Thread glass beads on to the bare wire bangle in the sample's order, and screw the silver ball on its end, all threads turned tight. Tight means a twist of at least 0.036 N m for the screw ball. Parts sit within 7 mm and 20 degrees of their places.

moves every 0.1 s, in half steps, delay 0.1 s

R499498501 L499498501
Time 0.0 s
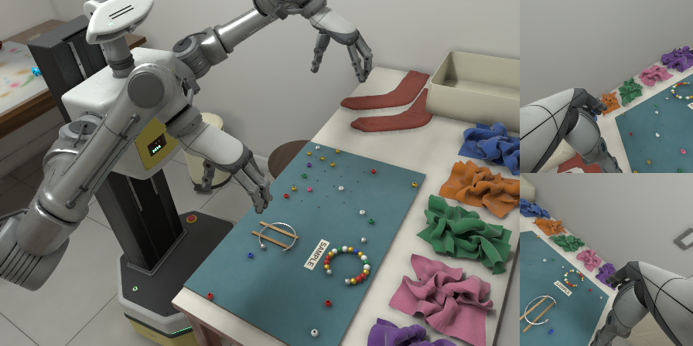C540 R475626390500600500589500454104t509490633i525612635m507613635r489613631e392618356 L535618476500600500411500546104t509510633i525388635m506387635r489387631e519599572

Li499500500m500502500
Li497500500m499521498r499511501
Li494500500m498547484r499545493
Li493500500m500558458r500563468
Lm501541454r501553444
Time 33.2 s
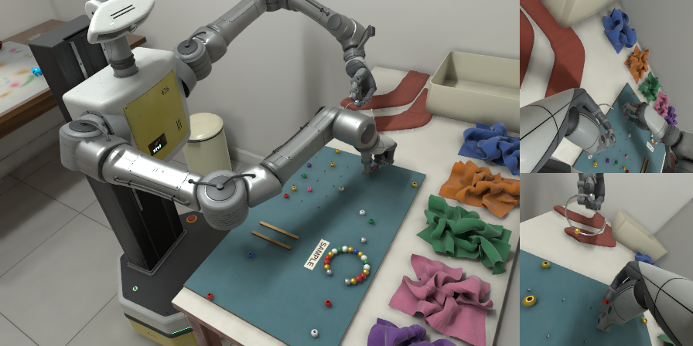C540 R559687468502600501577498564000t518539622i519563623m507548572r489543565e464647407 L554660511455517412442420514001t517461634i517437635m507451568r489453560e497610619

R485426538498508477500t500507498m500500497r500501497 Lt506485495
R481434550497510470500 Lt506485495
R477446561497510464500t500507497m500501497r500501498 Lt506485495
R477452567498510462500t500507497 Lt506485495
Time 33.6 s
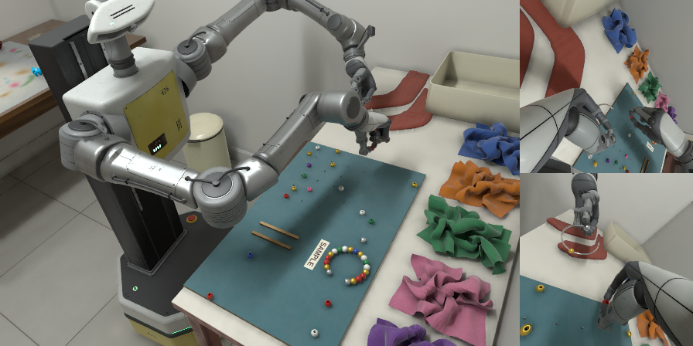C540 R557673476519598498579486560000t518539622i519563623m507548569r489545561e463646405 L554660511455517412441420514001t517461634i517437635m507451568r489453560e497610619

R478454571498512462500t500507497r500502499 Lt506485495
R485454579496512463500t500507498 Lt506485495
R496460582497510467500t500506498 Lt506485495
R513474583498506477500t500506498 Lt506485495
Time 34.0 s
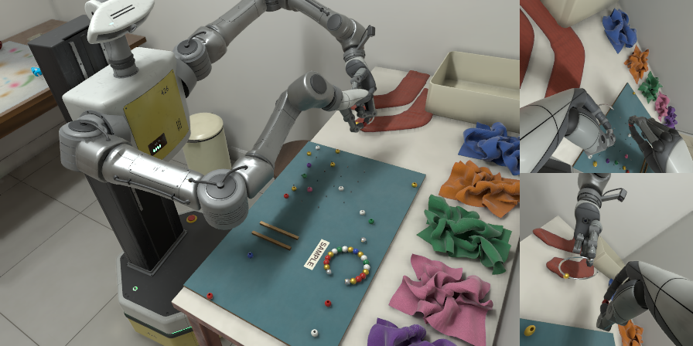C540 R555663491544590493577466554000t518540622i519563623m507549568r489547560e466650412 L554660511455517412442420514001t517461634i517437635m507451568r489453560e497610619

R523486571499504487500t500507498e525494566 Lt506485495
R524494551t500507498e520490555 Lt506485495
R517498531t500507498 Lt506485495
R506500513t500507498 Lt506485495
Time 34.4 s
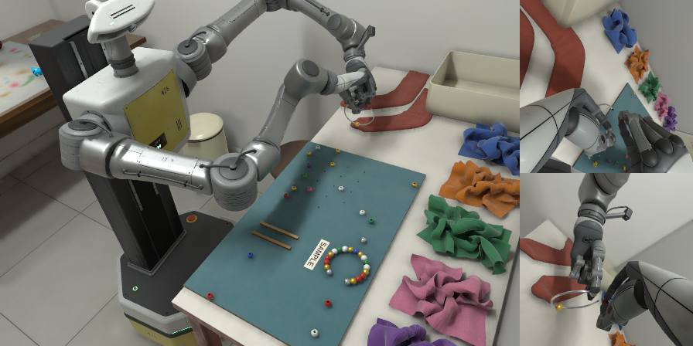C540 R561660504550586491576461552000t518540622i519563623m507549568r489547560e470649423 L554660511455517412442420514001t517461634i517437635m507451568r489453560e497610619

Rt500507497 Lt507485495
Rt500507497 Lt507485495
Rt500507497 Lt507485495
R499500499499498499500t499506498 Lt507485495
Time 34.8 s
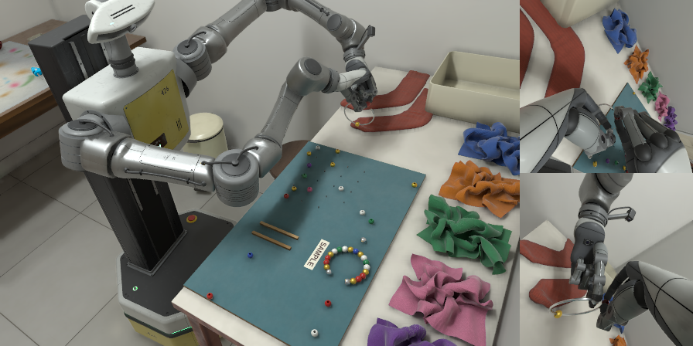C540 R561661505551586492576461552000t518540622i519563623m507549568r489547560e470649424 L554660511455517412441420514001t517461634i517437635m507451568r489453560e497610619

R501506499497498497500t499506498 Lt507485495
R503510497t499506498 Lt507485495
R504512499t499507498 Lt507485495
R506510497t499507498 Lt507485495
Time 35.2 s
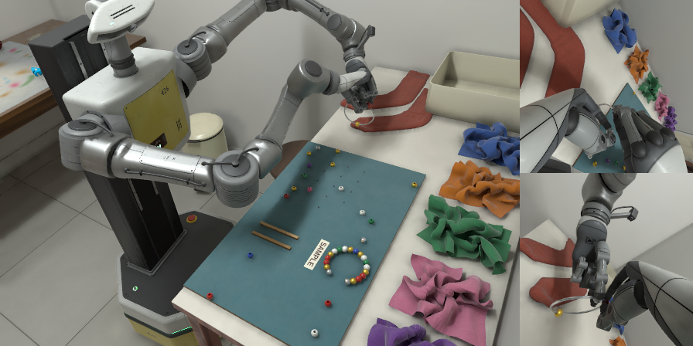C540 R562662505552585491575460553000t518540622i519563623m507549568r489547560e470650424 L554660511455517412441420514001t517461634i517437635m507451568r489453560e497610619

R506510497t499507498 Lt507485495
R501506499t499507497 Lt507485495
R499502499t499507497 Lt507485495
Rt499507497 Lt507485495
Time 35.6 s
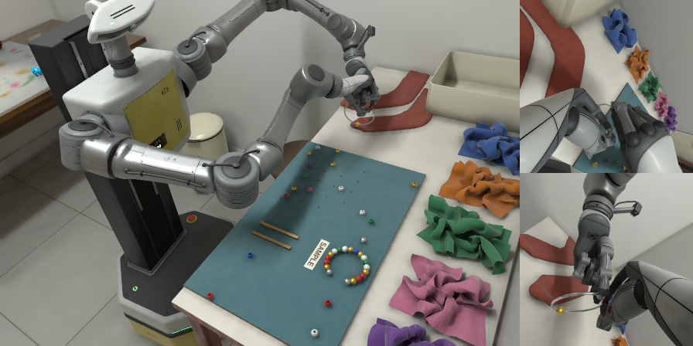C540 R563664505552585491575460553000t518540622i519563623m507549568r489547560e470651424 L554660511455517412442420514001t517461634i517437635m507451568r489453560e497610619

Rt499506498 Lt507485495
R497498500t499506498 Lt507485495
Rt500504499i501496499 Lt507485495
Rt500501500i500499500 Lt507485495
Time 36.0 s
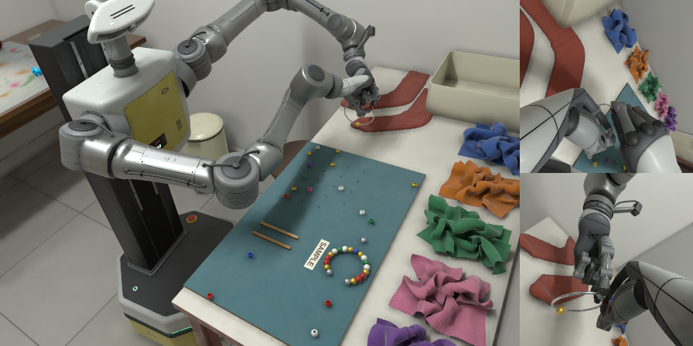C540 R564665505552585491575460553000t518540622i519563623m507549568r489547560e470652425 L554660511455517412441420514001t517461634i517437635m507451568r489453560e497610619

Rt500499500i500501500 Lt507485495
Lt507485495
Rt500499499i500501499 Lt507485495
Lt507485495
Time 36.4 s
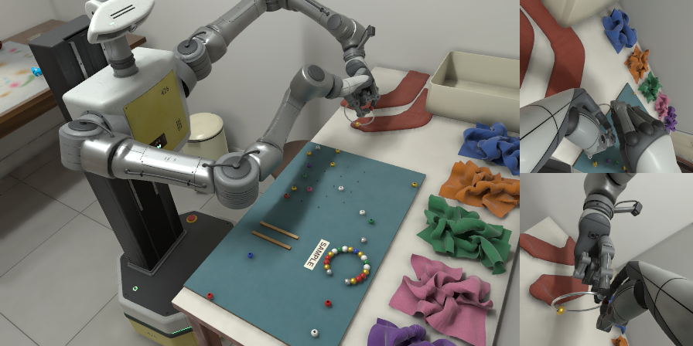C540 R563665505552585491575460553002t518538622i519565624m507549568r489547560e470652425 L554660511455517412441420514001t517461634i517437635m507451568r489453560e497610619

Rt499496500i499504500 Lt507485495
Rt499495500i499504500m500499505r500498505 Lt507485495
Rm500499506 Lt507485495
Ri500501500m500500506r500499506 Lt507485495
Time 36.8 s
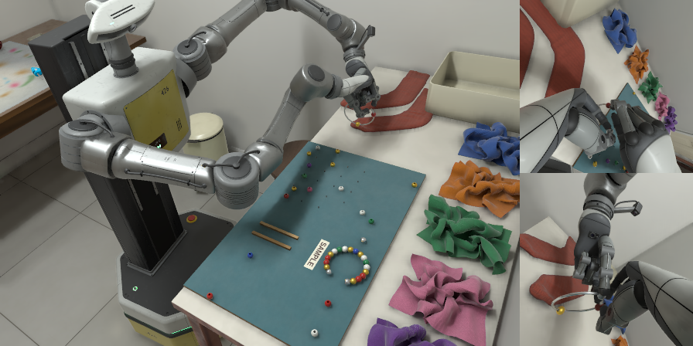C540 R563665505552585491575460553008t517534622i518569624m507548570r489545563e470652425 L554660511455517412442420514001t517461634i517437635m507451568r489453560e497610619

R493492498m499500507r500499506 Lt507485495
R486482499499500499500t500499501m499500506r500499505 Lt507485495
R475476487m500500502r500499504 Lt507485495
R465480464m500500502 Lt507485495
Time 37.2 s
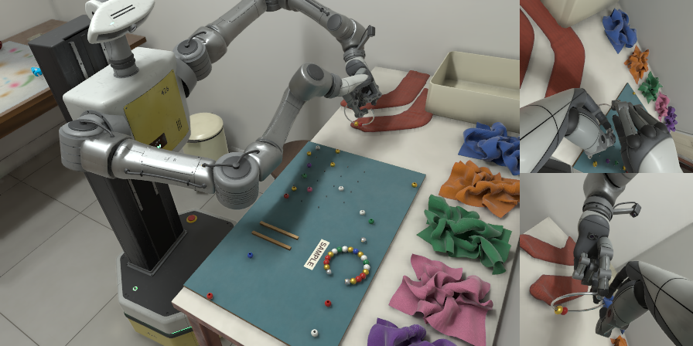C540 R562663505552585491574460554010t517532622i518569624m506547578r489544570e469651423 L554660511455517412442420514001t517461634i517437635m507451568r489453560e497610619

R459492437 Lt507485495
R456502416500502503500e470504422 L497498497t507485495
R458510403500502506500m500500501 Lt507485495
R461512398501500510500 Lt507485495
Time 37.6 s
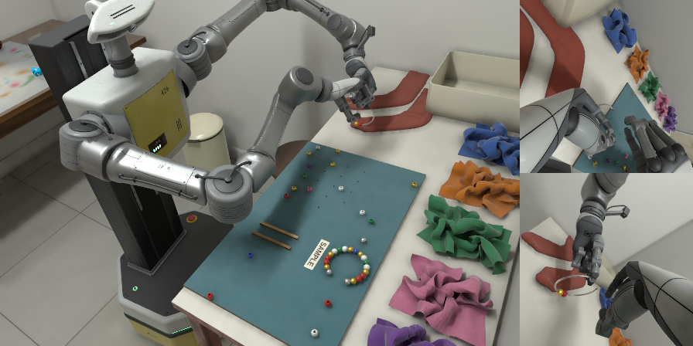C540 R554662491552585490575461553010t517532622i518569624m507547579r489544571e463652407 L554660511455517412442420514001t517461634i517437635m507451568r489453560e497610619

R464514395502500511500 Lt507485495
R468514394502500514500 Lt507485495
R468514394502500514500 Lt507485495
R468514394502500514500 Lt507485495
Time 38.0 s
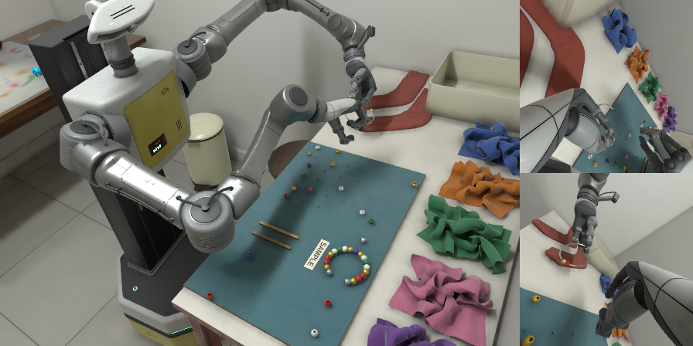C540 R547665470545589491578466553010t517532622i518569624m507547580r489544571e452653390 L554660511455517412442420514001t517461634i517437635m507451568r489453560e497610619

R470512395502500514500e442480431 Lt507485495
R468514397502500514500 Lt507485495
R468514397504500513500 Lt507485495
R468514397504502513500 Lt507485495
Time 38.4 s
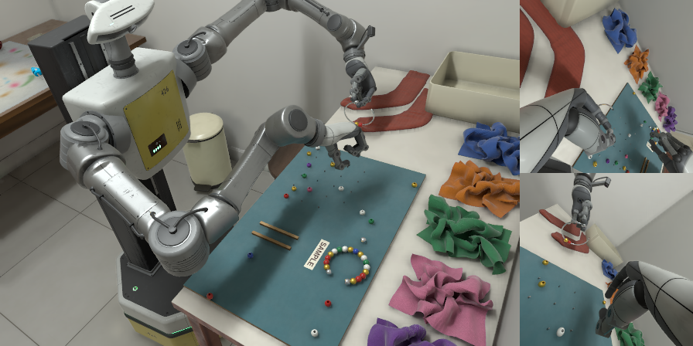C540 R540669448536593493581473552010t517532622i518569624m507547580r489544571e438650376 L554660511455517412442420514001t517461634i517437635m507451568r489453560e497611619

R468512394502502514500 Lt507485495
R470514395502500514500 Lt507485495
R470512395502500514500 Lt507485495
R470512395502500514500 Lt507485495
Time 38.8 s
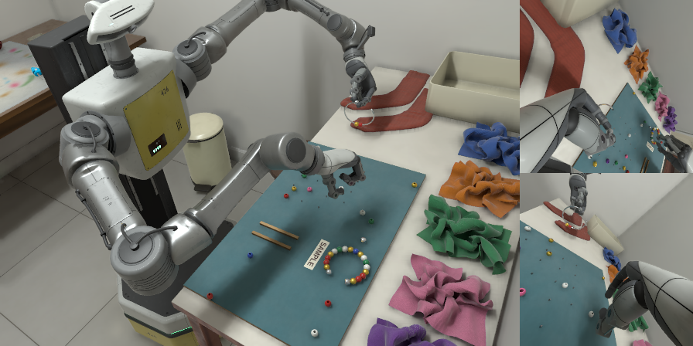C540 R533672426527596495583479551010t517532622i518569624m507547580r489544571e425646366 L554660511455517412441420514001t517461634i517437635m507451568r489453560e497611619

R468514397504500513500 Lt508485495
R468514397504502513500 Lt508485495
R468514397502502514500e461478481 Lt508485495i502517494
R468514397502500514500e464478484 Lt508485495
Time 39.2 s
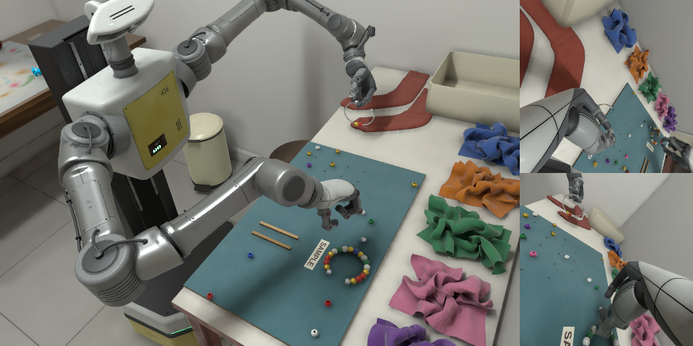C540 R526675404518598498585486550010t517532622i518569624m507547580r489544571e414642361 L554660511455517412441420514001t517461634i517437635m507451568r489453560e497610619

R468514397501500513500 Lt508485495
R470514395501500513500 Lt508485495
R471512399504500513500 Lt508485495
R473512411502502511500 Lt508485495
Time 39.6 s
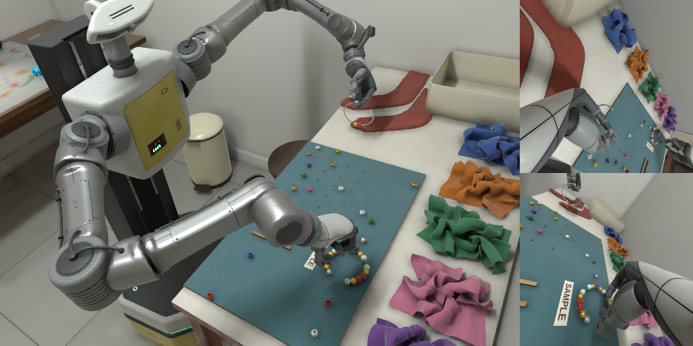C540 R520679383509600499586493551010t517532622i518569624m507547580r489544571e408639358 L554660511455517412441420514001t517461634i517437635m507451568r489453560e497610619

R477510427501502510500 Lt508485495
R481506444501500507500 Lt508485495
R488504463500500506500 Lt508485495
Lt508485495
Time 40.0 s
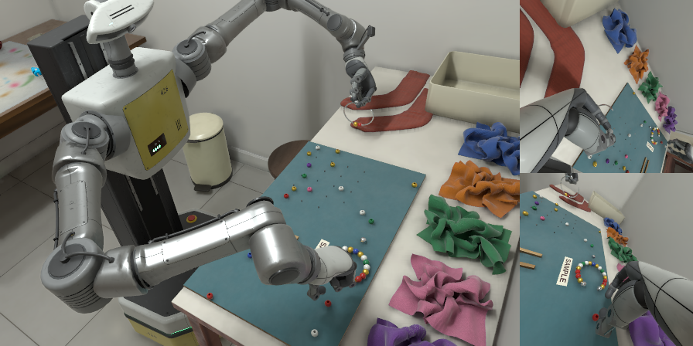C540 R515681368502600501586497550010t517532622i518569624m507547580r489544571e407639358 L554660511455518412441420514001t517461634i517437635m507451568r489453560e497610619

R497498497 Lt508485495
Lt508485495
Lt508485495
Lt508485495
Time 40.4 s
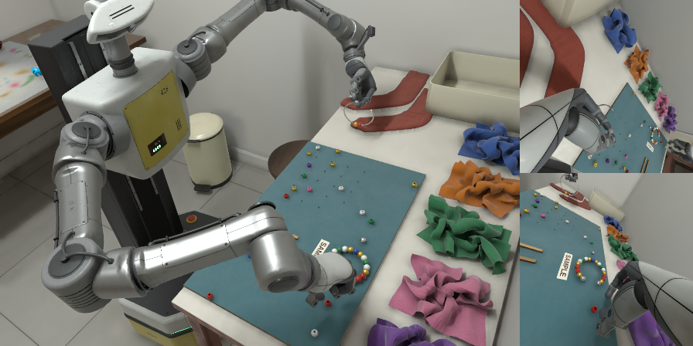C540 R515681367501600501587499550010t517532622i518569624m507547580r489544571e407639358 L554660511455518412441420514001t517461634i517437635m507451568r489453560e497610619

Lt508485495
R500500503 Lt508485495
Lt508485495
Lt508485495
Lt508485495
